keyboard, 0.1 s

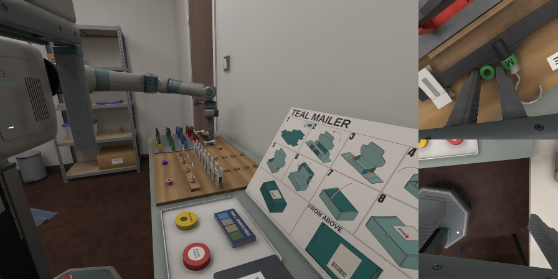R -166 75 188, 0 100 0, 6 0 -100, 128. L 3 323 1116, 0 100 0, 13 0 99, 25. Base. Camera 352, -1 29 96, 100 3 0

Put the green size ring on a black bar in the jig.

-
